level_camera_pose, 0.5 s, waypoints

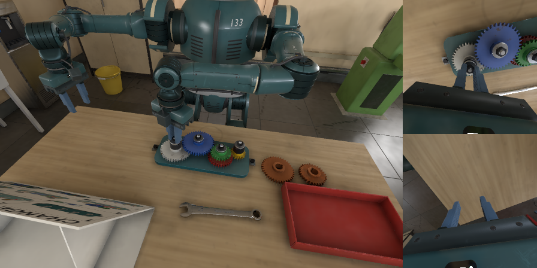R -387 382 525, 0 100 1, -40 1 -92, 46. L -69 423 423, 0 100 0, 82 0 -57, 16. Base. Camera 502, 2 69 72, 100 -3 0
R403595381500600501460501408046 L483606356500600500582500443016 B500500500

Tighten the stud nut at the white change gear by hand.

L483606356501600500523500403031
